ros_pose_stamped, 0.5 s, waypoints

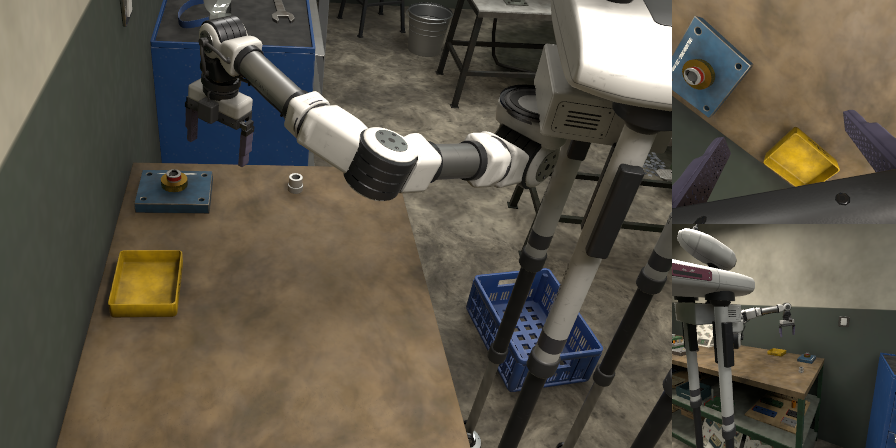R 805 55 228, 8 -2 -100, -94 34 -8, 110. Base. Camera 454 1111 930, 8 -78 -62, -98 -17 8
pose: {position: {x: 0.8053, y: 0.0550, z: 0.2277}, orientation: {x: -0.573, y: 0.819, z: -0.032, w: 0.028}}
gripper: {position: 0.1100}
base: {forward: 0.0000, left: 0.0000, turn_left: 0.000}

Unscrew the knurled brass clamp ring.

pose: {position: {x: 0.9382, y: -0.0534, z: 0.1265}, orientation: {x: -0.298, y: 0.955, z: -0.001, w: 0.001}}
